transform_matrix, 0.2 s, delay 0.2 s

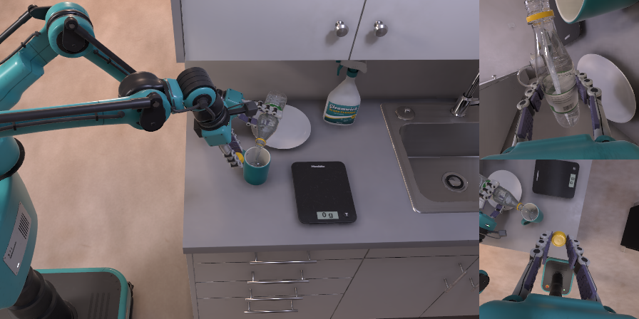R 694 48 300, 33 11 -94, -3 -99 -12, 30. L 818 316 127, 93 -16 -34, -33 10 -94, 57. Camera 641 -629 1162, 6 61 -79, 100 -5 3
right matrix: 0.945 -0.032 0.327 0.694 -0.070 -0.992 0.105 0.048 0.321 -0.122 -0.939 0.300; gripper: 0.030
left matrix: -0.187 -0.327 0.927 0.818 -0.981 0.104 -0.161 0.316 -0.044 -0.939 -0.340 0.127; gripper: 0.057

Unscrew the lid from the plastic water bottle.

right matrix: 0.944 -0.032 0.327 0.693 -0.070 -0.992 0.106 0.048 0.321 -0.123 -0.939 0.300; gripper: 0.000
left matrix: -0.186 -0.312 0.932 0.818 -0.980 0.127 -0.153 0.317 -0.071 -0.941 -0.330 0.131; gripper: 0.048
